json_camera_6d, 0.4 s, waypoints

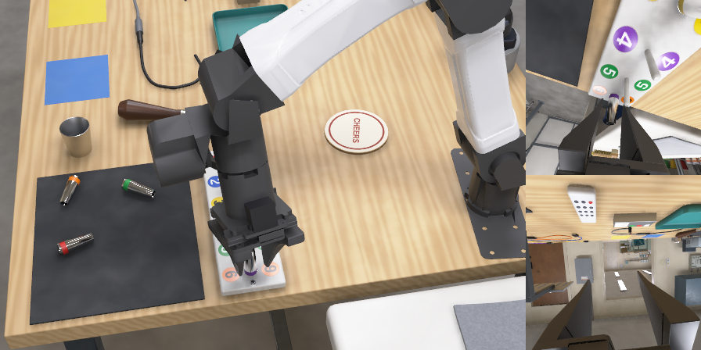R 73 -506 1396, -91 40 9, 28 78 -56, 75. L -14 105 961, 16 91 39, 93 -27 25, 33. Camera 794, -3 -69 -72
{"right": {"position": [0.073, -0.506, 1.396], "rotation": [0.298, 0.489, 0.820, 0.282, 0.775, -0.565], "gripper": 0.075}, "left": {"position": [-0.014, 0.105, 0.961], "rotation": [-0.336, -0.317, 0.887, 0.928, -0.274, 0.254], "gripper": 0.033}}

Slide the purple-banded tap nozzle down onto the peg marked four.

{"right": {"position": [0.073, -0.506, 1.396], "rotation": [0.298, 0.489, 0.820, 0.282, 0.776, -0.565], "gripper": 0.075}, "left": {"position": [-0.013, 0.106, 0.961], "rotation": [-0.337, -0.317, 0.887, 0.927, -0.277, 0.253], "gripper": 0.005}}
